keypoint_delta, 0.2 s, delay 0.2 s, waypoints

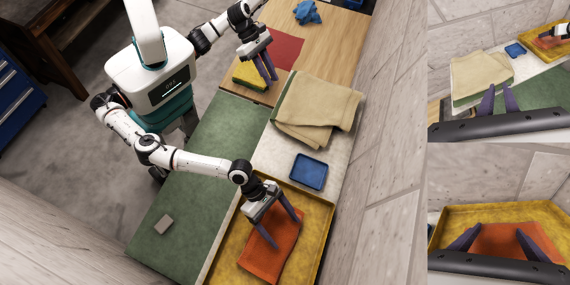R 218 892 118, 57 61 -56, -70 0 -72, 100. L 207 790 638, 51 71 -49, -70 0 -72, 22. Base. Camera 1298, -1 90 44, 100 1 0

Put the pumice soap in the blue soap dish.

R464443506485514501499514515 L500500500500499500500499500 B500500500
